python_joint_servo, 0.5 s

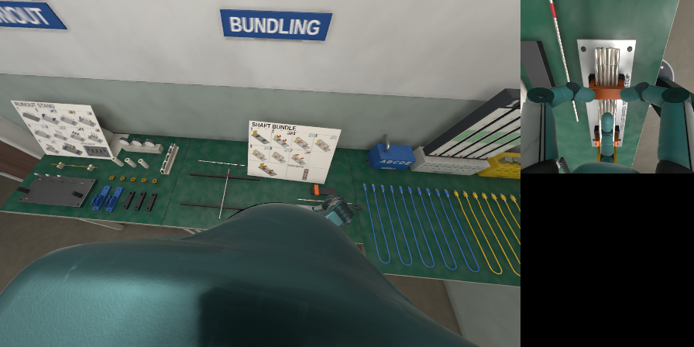R joints 40 1 101 14 -64 158, 382 -219 846, 0 0 -100, -94 33 0, 41, tips 0 -29 136, 25 15 137, -24 14 136. Torso joints 764. Base. Camera 92 17 1640, 46 13 -88, 27 -96 0
arm.servo_j([0.690, 0.019, 1.757, 0.246, -1.117, 2.757])
arm.gripper.move(0.041)
arm.move_thumb(0.000, -0.029, 0.136)
arm.move_index(0.025, 0.015, 0.137)
arm.move_middle(-0.024, 0.014, 0.136)
torso.move(0.764)
base.move(0.000, 0.000, 0.000)

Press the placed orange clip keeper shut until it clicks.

arm.servo_j([0.673, 0.002, 1.732, 0.239, -1.074, 2.766])
arm.move_thumb(0.000, -0.029, 0.137)
arm.move_middle(-0.025, 0.014, 0.137)
